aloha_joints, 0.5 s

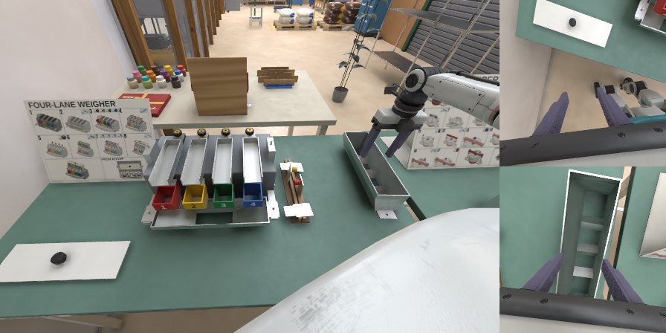R joints 68 81 -75 59 90 -82 6, 386 -673 897, 0 0 -100, -47 -88 0, 82. L joints 128 78 -103 125 111 -105 49, 320 335 1091, 0 0 -100, 1 -100 0, 61. Torso joints 392. Base. Head -27 46. Camera 141 -37 1361, 61 -32 -72, -46 -89 0
[2.233, 1.365, -1.793, 2.185, 1.936, -1.837, 0.863, 0.48, 1.186, 1.405, -1.305, 1.037, 1.573, -1.439, 0.110, 0.64, 0.392, 0.000, 0.000, 0.000, -0.475, 0.808]

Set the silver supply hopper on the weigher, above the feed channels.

[2.233, 1.365, -1.793, 2.185, 1.936, -1.837, 0.863, 0.48, 1.180, 1.406, -1.307, 1.040, 1.577, -1.431, 0.111, 0.96, 0.392, 0.000, 0.000, 0.000, -0.474, 0.808]
